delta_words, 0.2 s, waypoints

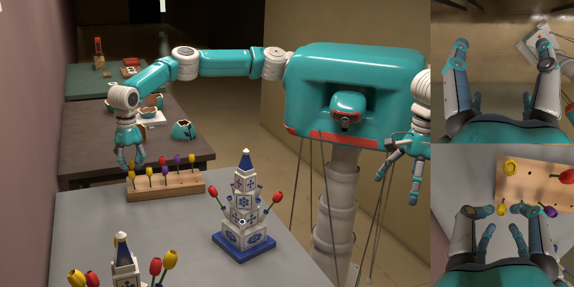R -262 553 1111, 1 100 1, 91 -1 -42, 39, tips 0 -26 123, 26 0 123, 0 26 124, -26 0 123. L 432 430 763, 0 100 0, -89 0 45, 126, tips 0 73 123, 73 0 123, 0 -73 123, -73 0 123. Base. Camera 679, 0 40 92, 100 0 0

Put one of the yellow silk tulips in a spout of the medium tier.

R left 1 down 24 near 1 close 14t500507500i493500500m500492500r508500500 L up 1 tipaway 0 B500500500
